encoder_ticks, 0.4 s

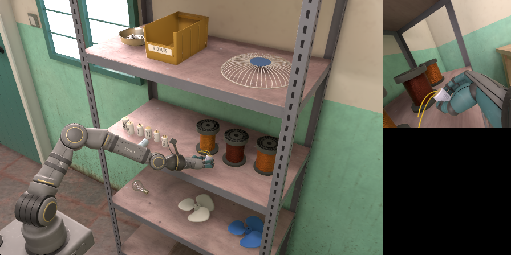R joints -15 54 -57 95 15 -18 105, 616 -326 58, 92 -15 -36, -13 -99 8, 21, tips 13 23 104, 17 56 105, 3 56 105. Torso joints 525. Camera -337 -843 937, 71 44 -55, 53 -85 0
1873,2658,1397,3127,2223,1848,3239,21,13,23,104,17,56,105,3,56,105,525

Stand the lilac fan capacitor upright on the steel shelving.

1860,2750,1428,3168,2384,1597,3350,6,15,42,98,17,43,101,3,49,103,525
